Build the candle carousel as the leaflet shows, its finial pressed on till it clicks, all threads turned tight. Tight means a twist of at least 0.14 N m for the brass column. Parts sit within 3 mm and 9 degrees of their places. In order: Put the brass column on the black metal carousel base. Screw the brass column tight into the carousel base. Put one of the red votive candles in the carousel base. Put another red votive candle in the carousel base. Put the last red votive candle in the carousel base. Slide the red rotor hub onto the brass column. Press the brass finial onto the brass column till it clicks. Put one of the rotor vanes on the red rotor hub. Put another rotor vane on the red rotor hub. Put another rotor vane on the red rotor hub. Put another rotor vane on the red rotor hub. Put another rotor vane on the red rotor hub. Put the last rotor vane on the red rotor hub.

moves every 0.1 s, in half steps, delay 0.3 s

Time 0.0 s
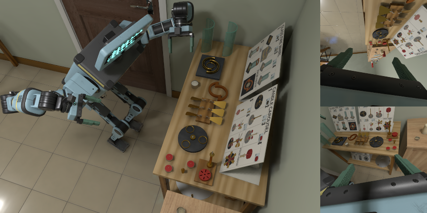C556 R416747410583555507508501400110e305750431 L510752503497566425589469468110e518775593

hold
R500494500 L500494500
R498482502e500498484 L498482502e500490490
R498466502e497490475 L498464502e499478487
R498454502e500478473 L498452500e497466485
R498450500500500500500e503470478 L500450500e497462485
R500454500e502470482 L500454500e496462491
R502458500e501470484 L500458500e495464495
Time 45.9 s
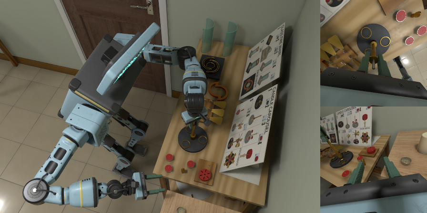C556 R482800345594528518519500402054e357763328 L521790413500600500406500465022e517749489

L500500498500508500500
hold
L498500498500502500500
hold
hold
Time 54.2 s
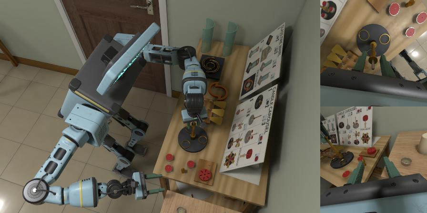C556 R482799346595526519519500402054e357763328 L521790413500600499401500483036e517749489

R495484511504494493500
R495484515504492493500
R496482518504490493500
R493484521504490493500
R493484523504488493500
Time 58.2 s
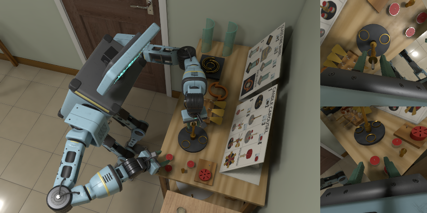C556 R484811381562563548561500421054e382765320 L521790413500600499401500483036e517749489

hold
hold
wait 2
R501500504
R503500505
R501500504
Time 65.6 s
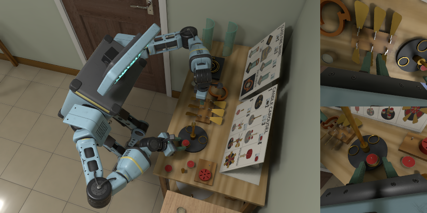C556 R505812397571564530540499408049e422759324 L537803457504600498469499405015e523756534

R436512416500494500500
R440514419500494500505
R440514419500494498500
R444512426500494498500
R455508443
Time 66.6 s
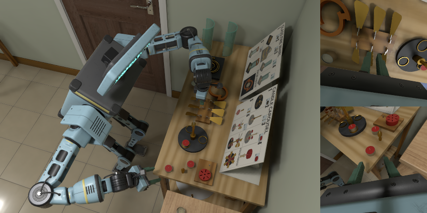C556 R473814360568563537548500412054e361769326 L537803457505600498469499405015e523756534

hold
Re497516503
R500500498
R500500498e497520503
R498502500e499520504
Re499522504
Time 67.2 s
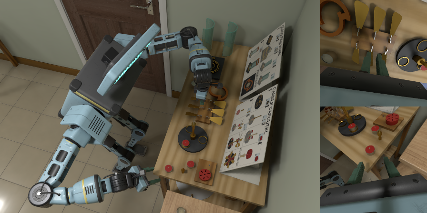C556 R473814360568563537548500412054e360770326 L537803457505600498469499405015e523756534

Re497526505
Re496534507
Re498536508
R498502498e498540510
Re499546512
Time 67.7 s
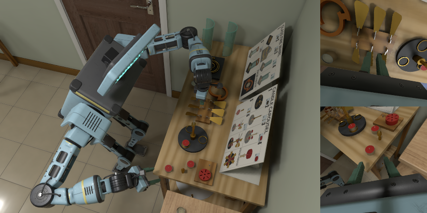C556 R473814360568563537548499412054e359778328 L537803457505600498468499405015e523756534

Re503552515
Re506558518
Re507548516
hold
hold
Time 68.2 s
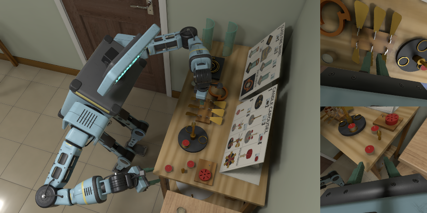C556 R473814360568563537548500412054e359788330 L537803457505600498469499405015e523756534

hold
R519506514
R536514530e539474474
R545518537e552496479
R547518539e559536494
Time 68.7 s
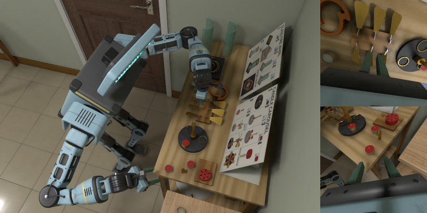C556 R473814360568563537548500412054e360794332 L537803457505600498468499405015e523756534

R546522535
R542530532
R532530521
R522522513
R509512506
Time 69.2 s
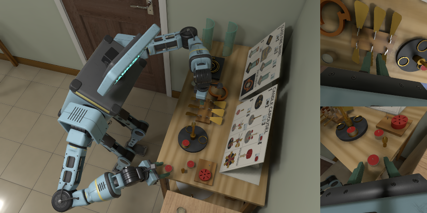C556 R485820370568563537548500413054e373797329 L537803457505600498469499405015e523756534

R502504502
hold
R500500500500500500481
R500500500
hold
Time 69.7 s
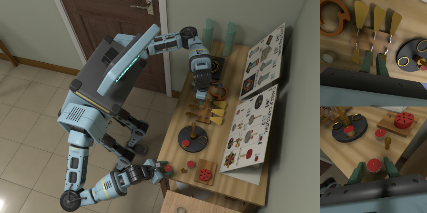C556 R489824373568563537548500413054e379805332 L537803457505600498468499405015e523756534

hold
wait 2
R500478510
R502458527500502500500
R511452562500508500500
R522460597500512500500
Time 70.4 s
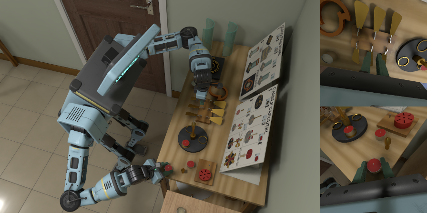C556 R489824373568563538549500413037e379805332 L537803457505600498469499405015e523756534

R532470616500514500500
R542478618500516500500
R550486615502516500500
R560494611502516500500
R568502601500514500500
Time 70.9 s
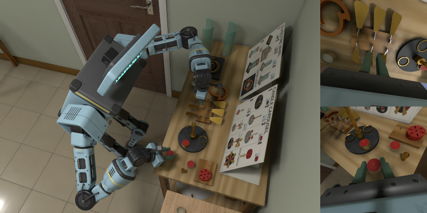C556 R495813394571563531540499409037e405818340 L537803457505600498469499405015e523756534

R571506589500512500500
R558508564500508500500
R540508540
R521506517
hold
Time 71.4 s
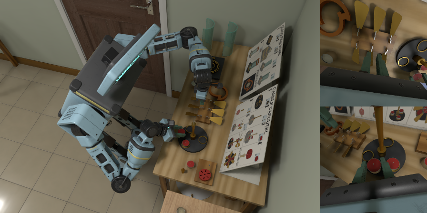C556 R510812420574563522529500404037e431825360 L537803457505600498469499405015e523756534

R500500500
R500500500
R502502500
R513510505500502500500
R524518511
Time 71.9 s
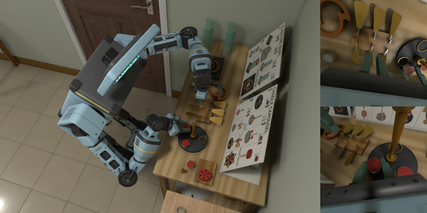C556 R516813425575563521527500404037e436825366 L537803457505600498468499405015e523756534

R524522511
R515522507
R506520501502500500500
R500516500
R500512500500500502497
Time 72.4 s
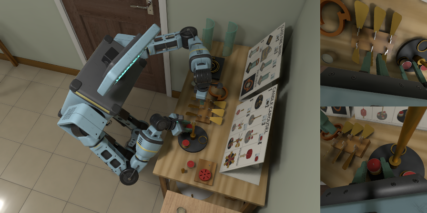C556 R520817427575563520527500404037e437826368 L537803457505600498469499405015e523756534

hold
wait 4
R500502498
R500500498500500500507
hold
R500500500
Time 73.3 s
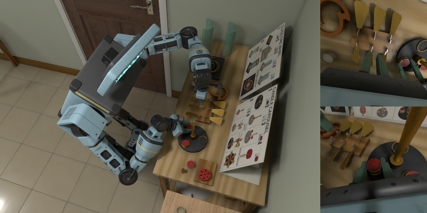C556 R520820427574563521527500404037e435827368 L537803457505600498469499405015e523756534

hold
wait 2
R486482497
R470464489
R448452474500498500500
R435448459500496500504
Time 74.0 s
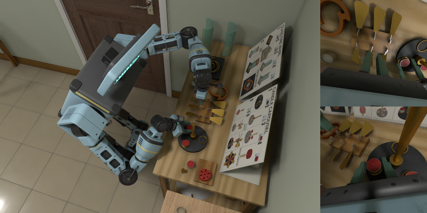C556 R520819427574563521527500404044e435827368 L537803457505600498469499405015e523756534

R438452435500494500500
R453464414500492500505
R478482397500492498500
R501500392500492498500
R518516389500492498500
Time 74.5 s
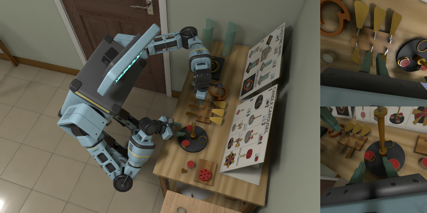C556 R505806413574563524531500405050e428823355 L537803457505600498469499405015e523756534

R526524393498492498504
R524528399498494498500
R520528410500494498500
R511524431
R502514453
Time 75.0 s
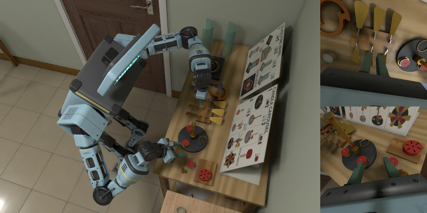C556 R508809387573562529537500407054e412818342 L537803457505600498469499405015e523756534

R499508477 L500500500
hold
hold
hold
hold
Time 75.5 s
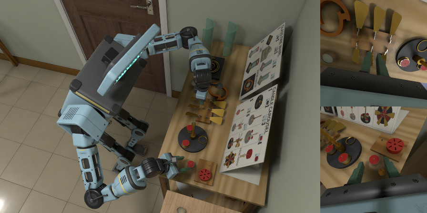C556 R510814374573561531539500408054e404814337 L537803457505600498468499405015e523756534

R513514507
R526530514
R531538515
R530536515
R524530511
R517522508
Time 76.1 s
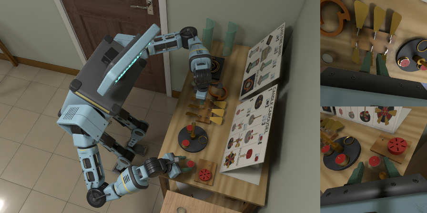C556 R513818376573561531539500408054e405816339 L537803457505600498469499405015e523756534

R510510502
R502504500
R500500500
R500500500500500500481
hold
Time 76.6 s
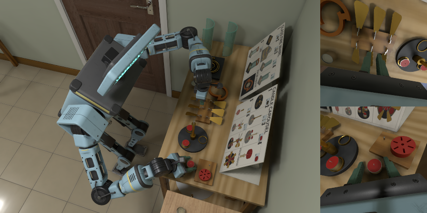C556 R518824378573561531539500408054e409820343 L537803457505600498468499405015e523756534

hold
hold
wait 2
R504474509500492500500
R513450525500480500500
R530442560498452502500
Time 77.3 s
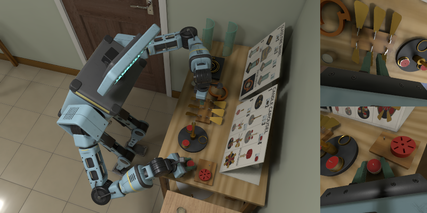C556 R518824378573561531539500408037e409820343 L537803457505600498469499405015e523756534

R545452592500424502500
R553470604500414500500
R550490601500420500500e624468560
R538504578500444498500
R526510551500470498500
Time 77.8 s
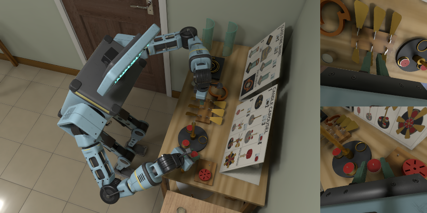C556 R524814390558562553567500426037e425813343 L537803457505600498469499405015e523756534

R511508523500488500500
hold
hold
hold
hold
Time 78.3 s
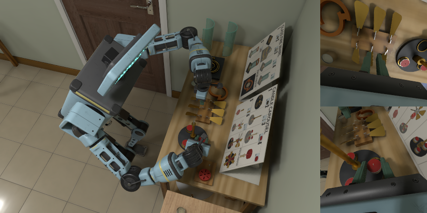C556 R533813408529561573593500463037e446807355 L537803457505600498469499405015e523756534

R508512512
R513522523
R511526523
R507524514
R503522505
R500516502
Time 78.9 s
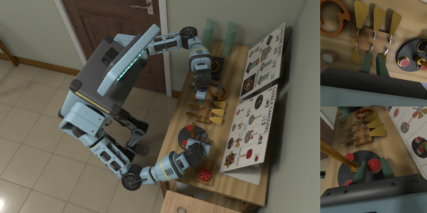C556 R534816410529561573593500463037e447808356 L537803457505600498469499405015e523756534

R500512498
R500508498500500502500
hold
hold
R502502498
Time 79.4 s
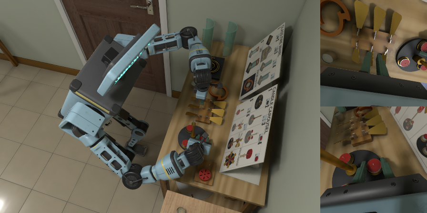C556 R535820412529561574593500463037e447810358 L537803457505600498469499405015e523756534

R502502498500500500507
hold
hold
R500500500
hold
hold
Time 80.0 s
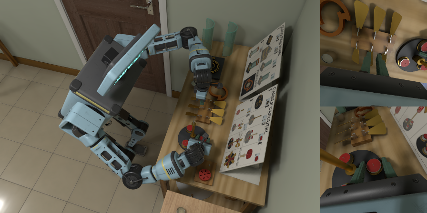C556 R535820412529561574593501463044e447810358 L537803457505600498468499405015e523756534

R493480484500502500500
R488460463498508500509
R484452425498536502500
R480460393498566502514
R477474372498584502500e405512436
R474486367497590503509e411512450
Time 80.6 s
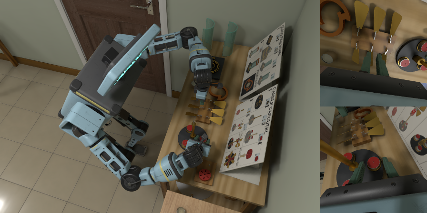C556 R534815406533562571591500458053e445808355 L537803457504600498469499405015e523756534

R474498367499590504500e422510464
R476508376499582504500
R480512404500558502500
R485514437500532502500
R492510470
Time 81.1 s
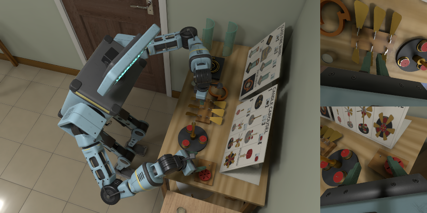C556 R527810372571565527535500406072e424810340 L537803457505600498469499405015e523756534

hold
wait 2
R500500500
R502502500
R516514501
R532530505
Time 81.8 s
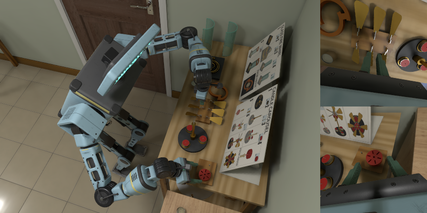C556 R524812360575566511514500401072e416811338 L537803457505600498469499405015e523756534

R539538507
R539538507
R532528505
R522522503
R512512501
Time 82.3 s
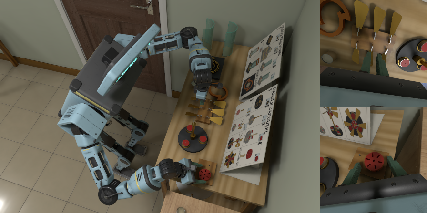C556 R531819361574566511515500401072e420813341 L537803457505600498469499405015e523756534

hold
hold
R498500502500500500481
hold
R500500500
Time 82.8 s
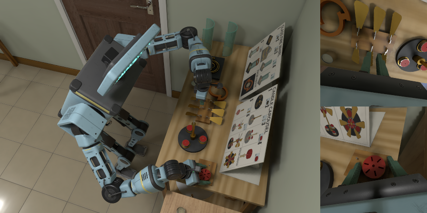C556 R535823362575566511515500401072e423814343 L537803457505600498468499405015e523756534

hold
hold
R500494500500500500496
R500488500
R500482500
R500478500
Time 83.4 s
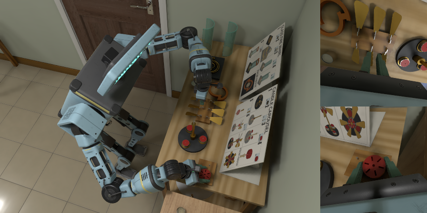C556 R535823362575566511514500401057e423814343 L537803457505600498469499405015e523756534

R500482500
hold
hold
hold
R494476509
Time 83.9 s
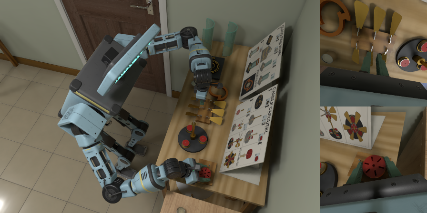C556 R535818362575566511514500401057e424813343 L537803457505600498469499405015e523756534

R485450521
R474426543
R464418562
R456416572500498500500
R453420576
R452424580500498500500
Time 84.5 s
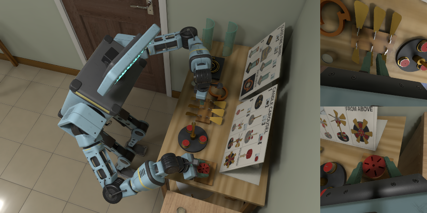C556 R531807368575566511514500401057e427809342 L537803457505600498469499405015e523756534

R449426583
R448430587500496500500
R448438589e554446508
R448448587e545422491
R449460581502498502500e539412488
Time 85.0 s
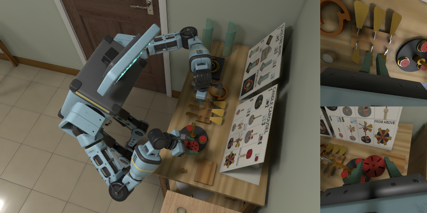C556 R519788387575565511515500401057e436804343 L537803457504600498469499405015e523756534

R460476563e528428494
R472490543e517450496
R487496524e509474498
hold
hold
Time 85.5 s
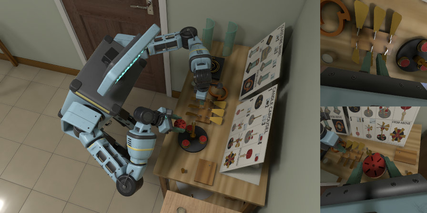C556 R506775408574566512517500401057e447787343 L537803457504600498469499405015e523756534

hold
R526500504
R552500507
R572502510
R576502510
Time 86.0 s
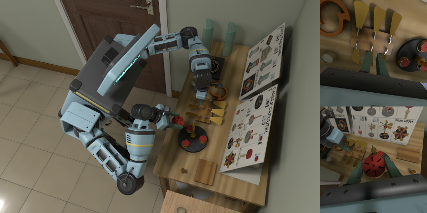C556 R505775411574566513517500401057e448783343 L537803457505600498468499405015e523756534

R563500510
R545498508
R524498503
hold
hold
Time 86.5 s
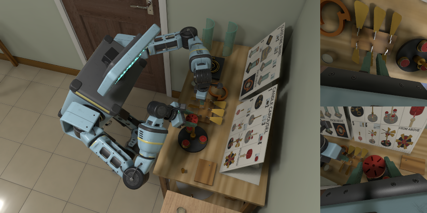C556 R522775413574566513517500401057e454783348 L537803457505600498469499405015e523756534

hold
R498502500
R498508500
R498510500
R500512500
R500512500
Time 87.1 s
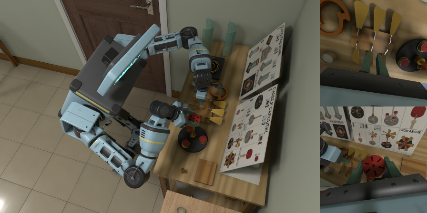C556 R524776414574566513517500402057e455783349 L537803457505600498468499405015e523756534

R500512500
R500510502
R500510502
R500510500
R500512500
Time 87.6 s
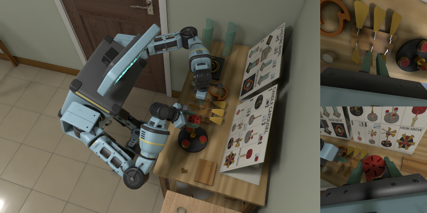C556 R524779414574566513517500401057e454785349 L537803457505600498469499405015e523756534

R500512500
R500512500
R498510500
R498510500
R500508500
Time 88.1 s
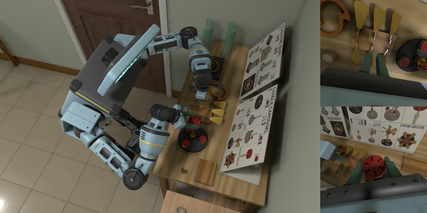C556 R524782414574566513517500402057e453787349 L537803457505600498469499405015e523756534

hold
hold
R500504500500500500511
hold
hold
hold
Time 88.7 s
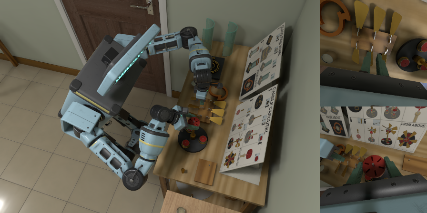C556 R524784414574566513517500401057e452788349 L537803457505600498469499405015e523756534

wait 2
R488480497
R475460494500500500497
R459450489
R447456480500500500495
R442484459
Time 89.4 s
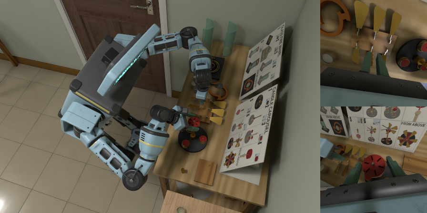C556 R522781413574566513517500401068e452786348 L537803457504600498469499405015e523756534

R440518436500502498494
R445548422
R454566418500502498494
R465576419
R469578419498502500494e363522452
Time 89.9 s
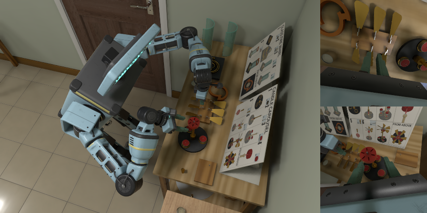C556 R510776405575565513517500401054e444786340 L537803457504600498469499405015e523756534

R475580419498502498500
R481580420500502498496
R488576424
R495570431
R497552446
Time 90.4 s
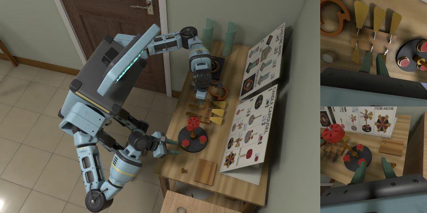C556 R500796383576564511515500401042e409794326 L537803457505600498468499405015e523756534

R499534465
R500518482
hold
hold
hold
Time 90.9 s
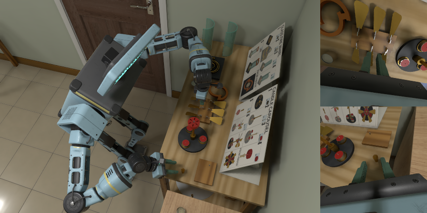C556 R498812367577563511515500401038e389791324 L537803457505600498469499405015e523756534

R515512505
R533526507
R539532509
R538530506e534530514
R530526504e525520509
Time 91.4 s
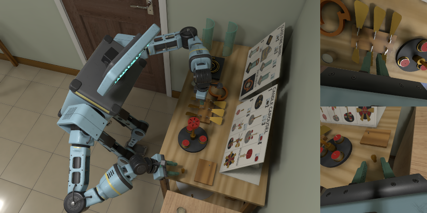C556 R500815367576563511515500401038e390792324 L537803457505600498469499405015e523756534

R522518503
R512510503
hold
hold
R500500500500500498462
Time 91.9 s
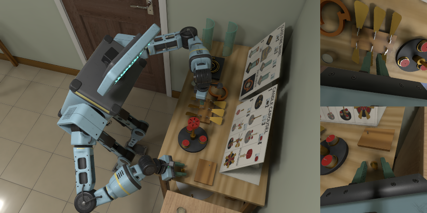C556 R508821368576563511515500401038e398799327 L537803457505600498468499405015e523756534

hold
hold
hold
hold
hold
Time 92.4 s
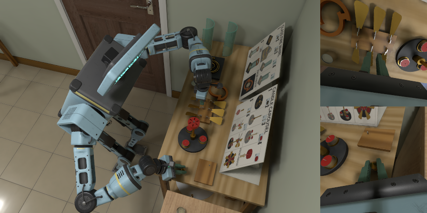C556 R508822368577563511515500401017e398800328 L537803457505600498468499405015e523756534

R499470506
R500436516500498500500
R502408537500492500500
R504396556500486500500
R503390568500484500500e577470503
R504392575500482500500e587464507
